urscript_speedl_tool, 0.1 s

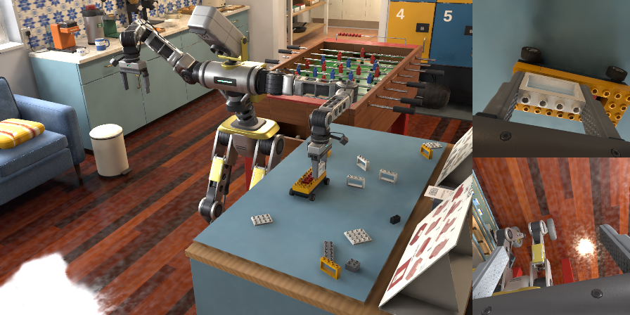R -454 601 1886, 0 100 0, -85 0 53, 110. L 265 837 1525, 0 100 0, -54 0 -84, 63. Base. Camera 1743, -2 45 89, 100 5 0

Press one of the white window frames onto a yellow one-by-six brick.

speedl(in_tool([0.000, 0.000, 0.000, 0.00, 0.00, 0.00]), a=5) # right
rq_move(0) # right
speedl(in_tool([0.000, -0.001, 0.023, 0.00, 0.00, 0.00]), a=5) # left
rq_move(132) # left
set_base([0.000, 0.000, 0.00])
